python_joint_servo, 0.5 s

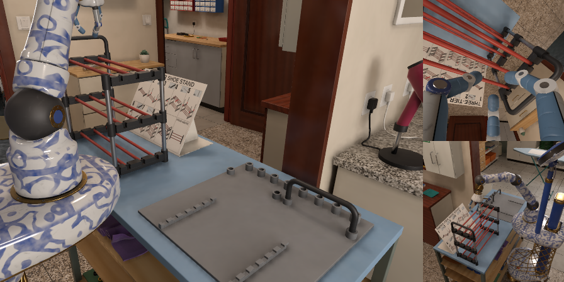R joints -35 28 28 56 -7 83 -34, 390 452 1260, 4 28 -96, -3 96 28, 38, tips 0 -27 147, 23 14 146, -23 13 146. Torso joints 580. Base. Camera -107 -723 1366, 62 67 -40, 74 -67 2
arm.servo_j([-0.604, 0.495, 0.488, 0.983, -0.114, 1.450, -0.587])
arm.gripper.move(0.038)
arm.move_thumb(0.000, -0.027, 0.147)
arm.move_index(0.023, 0.014, 0.146)
arm.move_middle(-0.023, 0.013, 0.146)
torso.move(0.580)
base.move(0.000, 0.000, 0.000)

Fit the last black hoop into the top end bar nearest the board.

arm.servo_j([-0.608, 0.498, 0.487, 0.979, -0.117, 1.451, -0.584])
arm.move_index(0.023, 0.013, 0.147)
arm.move_middle(-0.023, 0.013, 0.147)
base.move(0.001, -0.104, 0.007)
